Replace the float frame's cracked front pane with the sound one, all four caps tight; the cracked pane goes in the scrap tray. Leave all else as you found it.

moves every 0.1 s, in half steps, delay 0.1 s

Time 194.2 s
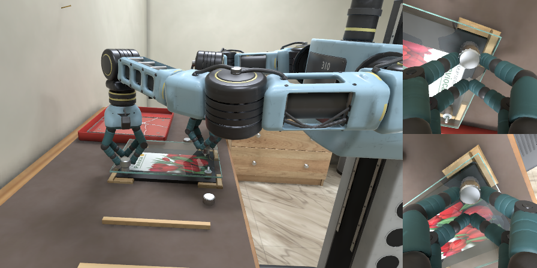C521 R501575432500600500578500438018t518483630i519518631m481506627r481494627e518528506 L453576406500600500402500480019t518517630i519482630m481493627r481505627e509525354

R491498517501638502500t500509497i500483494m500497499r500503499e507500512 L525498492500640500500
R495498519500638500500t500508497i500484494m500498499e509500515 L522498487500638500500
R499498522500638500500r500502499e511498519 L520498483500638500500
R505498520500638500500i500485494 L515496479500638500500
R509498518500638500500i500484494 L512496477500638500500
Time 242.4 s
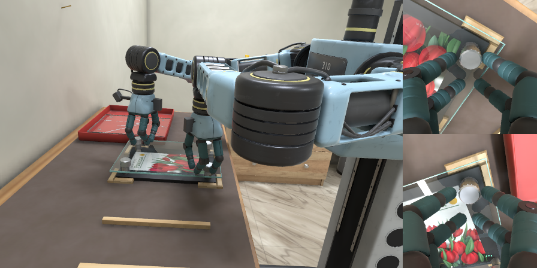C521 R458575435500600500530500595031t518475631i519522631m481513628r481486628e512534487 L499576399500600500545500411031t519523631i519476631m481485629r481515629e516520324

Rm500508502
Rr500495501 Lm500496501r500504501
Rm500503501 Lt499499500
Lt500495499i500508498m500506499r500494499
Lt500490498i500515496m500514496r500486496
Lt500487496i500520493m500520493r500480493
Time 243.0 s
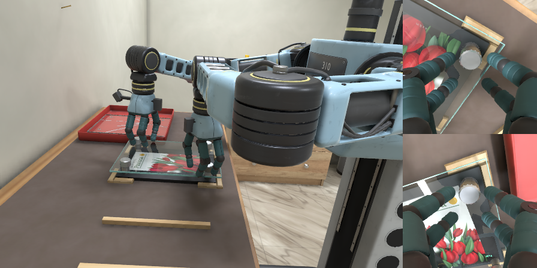C521 R458575435500600500530500595033t519475631i519524631m481524631r481476631e512534487 L499576399500600500546500411034t518527631i519477631m481477631r481523631e516520324

Lt500501501i500494501m500494501r500506501
Lt500505502i500491502
R503498501500492500500 L503498498500492500500t500506502i500489502
R504498507500452500500 L508498493500452500500i500494501m500493502r500507502
R502498515500406500500 L512500488500406500500i500499501
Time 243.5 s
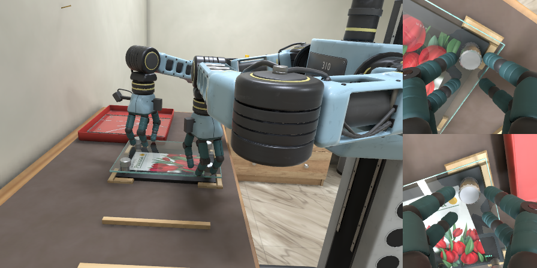C521 R458575435500600500529500596033t519475631i519524631m481524631r481476631e512534488 L499576399500600500547500411031t519524631i519476631m481478630r481522630e516520324

R501498521500374500500 L517500485500374500500i500501500
R497498523500362500500 L521500488500362500500
R493498520500360500500e501486513 L524500493500360500500t500499500i500501500
R488498519500360500500e498480508 L524500497500358500500
R485500514500358500500 L524500502500358500500
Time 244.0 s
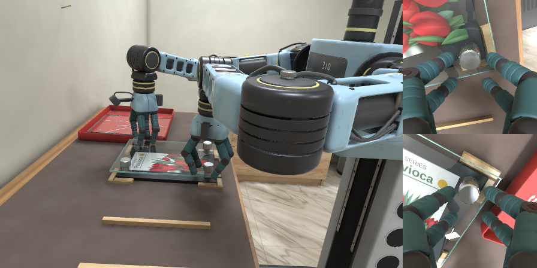C521 R457575439500600500444499583033t519475631i519524631m481524631r481476631e512532491 L503576396500600500598500480034t519526631i519475631m481476631r481524631e518521321

R481498511500358500500 L523500507500358500500
R480498505500358500500 L521500511500360500500e495500508
R479498501502358499500 L518500515500360500500
R481498495503358501500e491480477 L513500518500358500500
R483498491500360500500 L511500522500358500500
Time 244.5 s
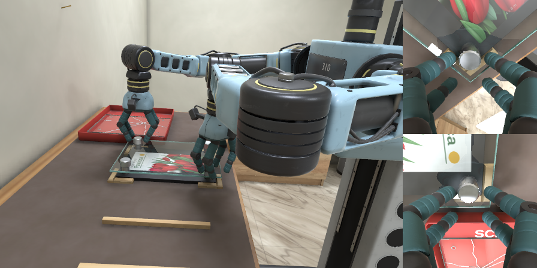C521 R453575441500600500401500489033t519475631i519524631m481524631r481476631e511529490 L507576398500600500564500577033t519525631i519476631m481476631r481524631e517522322

R485498486500360500500 L506500522500358500500
R488500484500360500500 L502500522501358502500
R490500480501358502500 L496500521501358502500
R495498480501358502500 L491500520500360500500
R501498478500358500500 L487500517500360500500r500501500
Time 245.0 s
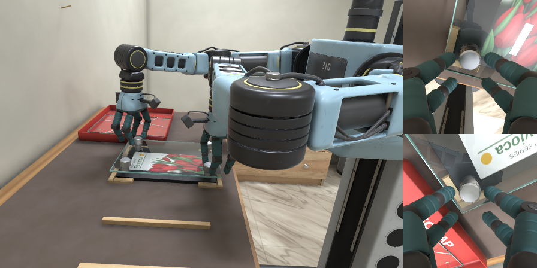C521 R449575438500600500463500407033t519475631i519524631m481524631r481476631e510526485 L508576403499600500460500592033t519525631i519476631m481476631r481524631e515523327

R505498478500358500500e494488483 L483500515500358500500
R511498479500358500500 L482500509501358502500
R515498482501360502500 L480500505501358502500
R519498484502360499500 L479500501501360502500r500501500
R521500488502360499500t500504500i500496500m500495500r500504500 L479500496501360502500t500495500i500505500m500501500r500495500
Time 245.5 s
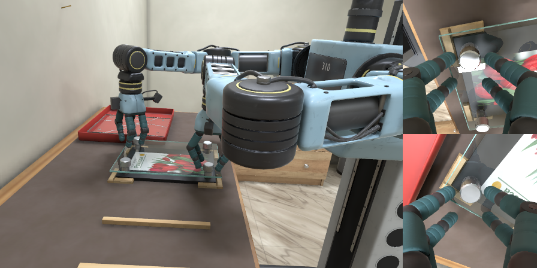C521 R450575433499600500566500425033t519475631i519524631m481524631r481476631e509524482 L504576405500600500400500507033t519525631i519476631m481474631r481524631e514524330

R524500493502358499500e500494507 L480500491500358500500
R522500498500366500500t500504500i500496500m500495500 L485500486500366500500t500495500i500505500
R516498500500408500500t500504500i500496500m500495500r500504500 L491500489500406500500t500495500i500505500r500495500
R507498500500462500500t500504500i500496500r500504500 L498500497501462502500t500497499i500504499m500505499r500496499
R496498500500534500500t499500500i500499500m500499500r500500501 L505500504500534500500t500494498i500510497m500512497r500491497
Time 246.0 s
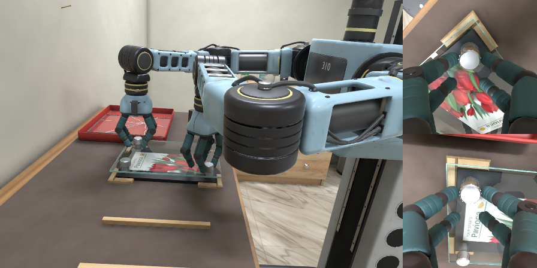C521 R454575432499600500599500515024t519480631i519521631m481519631r481480631e510524485 L500576403500600500440500420023t519519631i519480631m481475631r481519631e514525329

R487500501498592501500t500504499i500493498m500493498r500506499 L513500511500592500500t500489496i500517493m500519494r500485494
R481500504498628501500t500508496i500485494m500487494r500513495 L519500512500628500500t500488495i500519492m500518493r500484493
R481498507498638501500t500511495i500480492m500482492r500517492e497500483 L522500510500640500500t500487495i500520492m500514495r500487495
R484498512500640500500t500510496m500487494r500513494e496496486 L524498504500642500500
R486498515500642500500t500511497i500480493m500491497r500509497 L525498499498640501500e500488496
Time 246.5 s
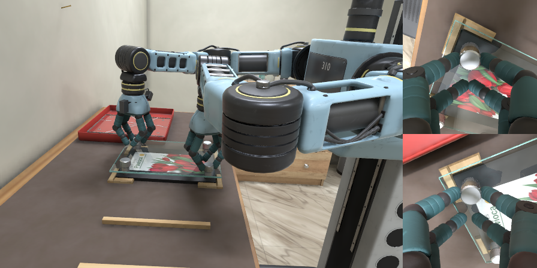C521 R451575432500600500589500455019t519483630i519519631m481507627r481491627e510525482 L502576405500600500405500469018t519517630i519483630m481492626r481505626e514525330

R490496518500642500500i500480492r500507498 L525498495498640501500m500505498
R493496520501642502500 L523498491500642500500
R499496522501640502500r500507497 L520498486500642500500
R503496524501640502500 L515498482500642500500
R509498523498642501500t500509497i500482493m500495498r500505498 L511498479500642500500
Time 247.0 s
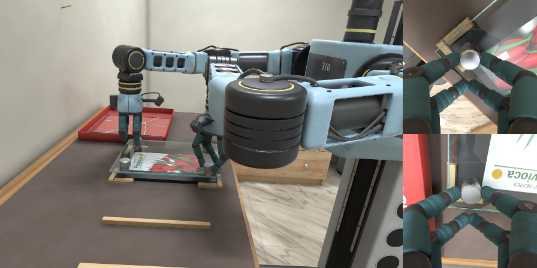C521 R449575436500600501502501400019t519484630i519519631m481505627r481493627e510525483 L507576404500600500429500570018t519517630i519483630m481492627r481505626e514523328

R511498522498642501500t500508497i500483494m500496498r500504498e506508522 L508498479500642500500
R516498519498642501500i500484495m500498499r500503499e504504523 L503498477500640500500
R519498516500642500500t500507498i500486495r500502499 L498500478500640500500
R522498510500642500500i500486495 L492500479498642501500
R523498507498642501500t500509497r500503498 L489500481498642501500
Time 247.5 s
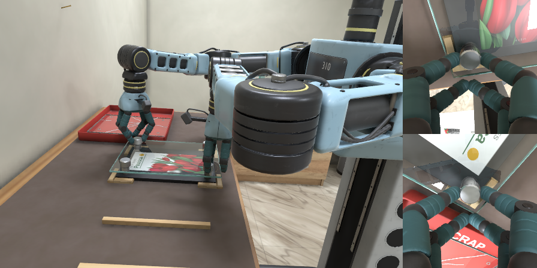C521 R452575440499600501412500452019t519483630i519518631m481505627r481492628e511527488 L508576399500600500529500596018t519517630i519483630m481492627r481505626e517523324

R523498500498640501500 L484500484500642500500
R524498497498640501500e504510511 L481500488500642500500
R521498492500642500500t500508497i500487495m500498499r500502499 L480500493500642500500
R519498489500642500500 L480500498500642500500
R516498484498642501500t500510497i500486495m500497499r500503499 L479500503500642500500e495488508
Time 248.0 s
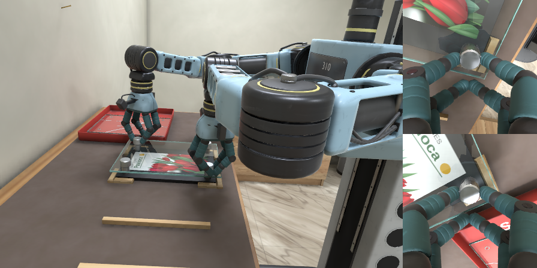C521 R456575440499600501417499556019t519482631i519518631m481505627r481492627e512530491 L505576396500600500598500518018t519517630i519483630m481492627r481505626e518522321

R512498481498642501500t500512495i500484493m500494497r500506497e499514487 L481500507500642500500e495490510
R508498479498642501500t500513496i500483493m500493497r500507497e499512482 L484500512498642501500
R504498479498634501500t500510497i500486495m500495498r500506498e497506479 L486500515498634501500t500490497i500515495m500504498r500496498
R503498486500594500500t500503499i500495498m500499499r500502499 L493500511500594500500t500497499i500505498m500501499r500499499
Rt500498500i500501500m500502500r500498500 L498500508500548500500t500501500i500499500m500499500r500501500
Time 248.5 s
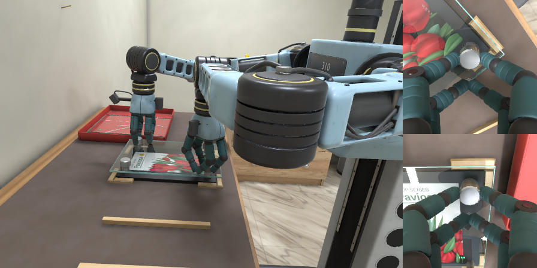C521 R458576436500600500510500599018t518483631i519518631m481505627r481492627e512533489 L500576398500600500563500422018t519517630i519483630m481492627r481505626e517520323

Rt500496500i500503500m500504500r500496500 L502500503t500503500i500497500m500497500r500503500
Rt500495500i500505500m500505501r500494501 Lt500505500i500495500m500495501r500505501
Rt500493500i500506500m500513502r500489502 Lt499507500i500493500m500490502r500513503
Rt500496500i500504500m500514503r500489503 Lt499507500i500493500m500489503r500514503
Rt500499500m500513503r500490503 Lt499507500i500493500m500490503r500513503
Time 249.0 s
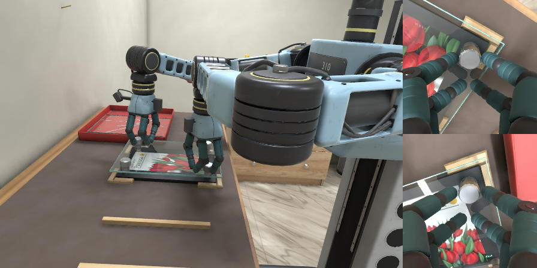C521 R458575435500600500530500595029t518477631i519522631m481511628r481487628e512534488 L499576399500600500545500411027t519522630i519478630m481487627r481510627e516520324

Rr500493502 Lt499505501i500495501m500493503
Rm500505501 Lm500495502r500505502
Lt500499500i500502500m500501500r500500501
Lt500493498i500511497m500510497r500491498
Rr500499500 Lt501487497i500519494m500517494r500483494
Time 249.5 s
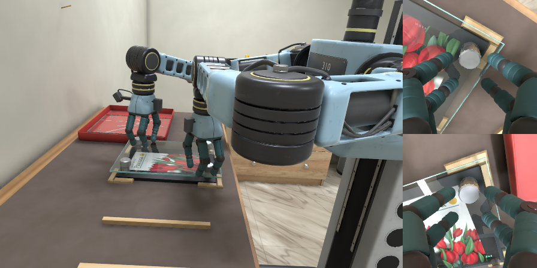C521 R458575435500600500530500595033t518476631i519524631m481524631r481476631e512534488 L499576399500600500545500411039t518528631i519473631m481478631r481522631e516520324

Lt500487497i500520494m500517494r500483494
R503498501500494500500 L503498498500492500500t500502502i500495502m500491502r500509502
R504498507500456500500 L508498493500456500500t500506502i500491503
R504498514500414500500t500505500i500494500m500495500r500506500 L512498488500414500500t500505502i500494503m500495505r500505505
R501498518500384500500t500503500i500497500m500498500r500502500 L516498488500384500500t500495499i500508499m500508499r500492499
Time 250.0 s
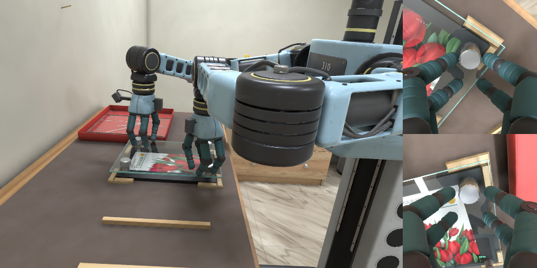C521 R458575435500600500516500599032t518476631i519524631m481524631r481476631e512534488 L500576398500600500558500419029t518523631i519477631m481481630r481520630e516520324

R498498520500380500500t500506498i500489497m500490497r500511497 L517500490500380500500t500487496i500520493m500521493r500479493
R497498514500414500500t500504500i500495500m500496500r500505500 L512500493500414500500t500482494i500527489m500525488r500475488
R500498507i500496500 Li500524489m500519490
Rt500498501i500502501m500499502r500502502 Lt500485495r500485493
R503498501500502500500m500497501r500503501 L503498501500500500500i500523490m500514493
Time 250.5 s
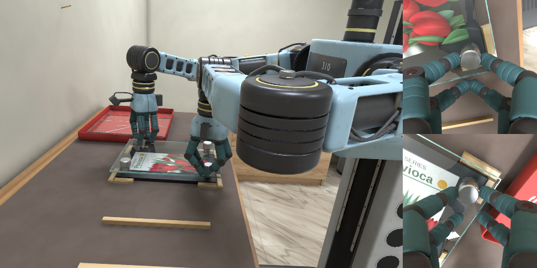C521 R458575438500600500453500588022t518480631i519518631m481518630r481484631e512533491 L502576396500600500595500470019t518518629i519483630m481495627r481506627e518521322

R503500498500518500500m500496500e499496498 L498498501500518500500
R506500494500536500500t500507498i500491497m500493497r500507497 L497498502500538500500
R507498491500556500500t500514496i500481493m500485493r500515493 L493498504501556502500
R505498490500568500500t500501500i500499500m500499500r500499500 L492498507501568502500
R503498489500574500500t500504499i500492497m500495499r500506498 L493498509500574500500
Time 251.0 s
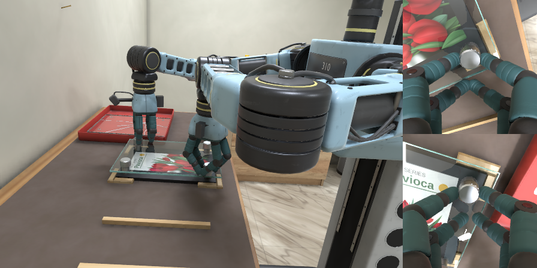C521 R458575437500600500475500597020t518481631i519517631m481508628r481493628e512532490 L501576396500600500586500449018t518518630i519483630m481495627r481505628e517521322

R503498489499574503500t500510496i500482493m500490496r500511495 L495498510500576500500t500488496i500520492m500511495r500489494
R503498489499568503500t500516493i500474488m500481490r500520489 L496498509500568500500t500487495i500521490m500513493r500487492
R503498489500558500500 L499498510500558500500t500486495i500523490m500515492r500485492
R503496493500538500500t501514495i500477489m500485492r500515492 L501498506500538500500
Rt501515495i500475488m500483491r500517491
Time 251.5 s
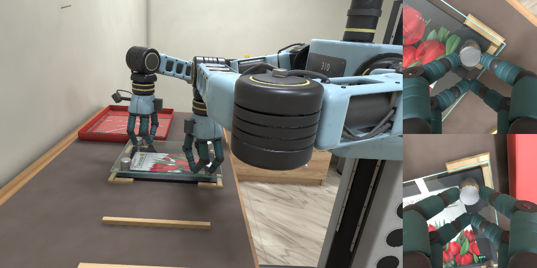C521 R458576435500600500526500597018t518482630i519517631m481506628r481495628e512534488 L499576398500600500550500413017t519517630i519484630m481494627r481505627e516521324

hold
Ri500474488
hold
R504498500 L504498500
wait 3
Rt500513495i500478490m500485492r500514492 Lt500489495i500519491m500513493r500487493
R504496500t500505498i500491497m500494497r500506497 Lt500495498i500508497m500505497r500495497
R506496499t500499500i500501500m500501500r500499500 L508498502t500501500i500499500m500499500r500501500
Rt500497500i500503500m500504500r500496500 Lt500503500i500497500m500496500r500504500
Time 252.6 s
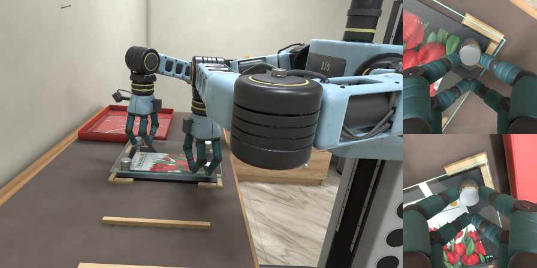C521 R458576435500600500531500595018t519482630i519516631m481506628r481495628e512535487 L499576398500600500545500411017t518517630i519484630m481494627r481506628e516521324

Rt500496500i500504500m500506500r500494500 Lt500505500i500496500m500495500r500505500
Rt500492500i500507499m500513501r500485501 Lt500507501i500493500m500487502r500513502
Ri500506500m500513502r500485502 Lt501507501i500493500m500486503r500514503
Rt500498501i500504500m500511502r500487502 Lt501502501i500496501m500488503
Lr500508502
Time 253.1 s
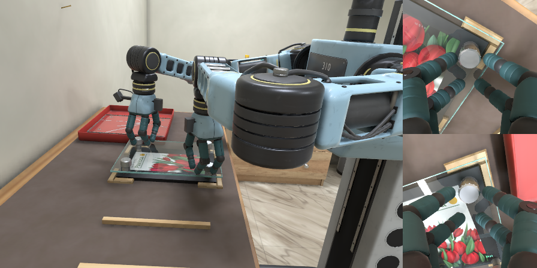C521 R458575435500600500530500595033t519474630i519524631m481517629r481483629e512535487 L500576399500600500545500411032t518525631i519477631m481484629r481516629e516521324

Rm500504501r500496501 Lm500496501
Li500501500
Lm500498500
hold
Lm500499500
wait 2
R502498508500456500500 L506500494498456501500t500501500
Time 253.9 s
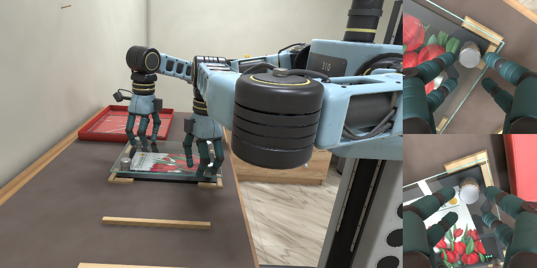C521 R458575435500600500530500595033t519475631i519525631m481524631r481476631e512535487 L499576399500600500545500411032t519524631i519475631m481476631r481524631e516521324

R504498514500412500500t500506500i500495500m500495500r500505500 L512500488500412500500t500495500i500506500m500505500r500495500
R501498521500380500500t500503500i500498500m500498500r500502500 L515500486500380500500t500489500i500511500m500511500
R498498520500380500500t500507497i500489497m500489497r500510497 L518500487500380500500r500495500
R498498513500414500500t500506500i500496500m500496500r500504500 L514500492500414500500t500498500i500505500m500505500r500494500
Rt500502501i500496501m500496501 L508502498500456500500t500502500i500500499m500503500r500495500
